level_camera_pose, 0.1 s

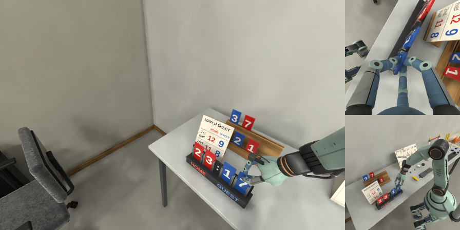R 283 526 333, -39 86 33, 70 5 71, 2, tips 0 -12 146, 7 5 145, -5 5 146. Base. Camera 667, 0 58 81, 100 0 0
R571631333461586533570505571002t500500500i500500500m500500500 B500500500

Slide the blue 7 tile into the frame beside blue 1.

R571633333461586533570505571000t500511494i489493493m512491492
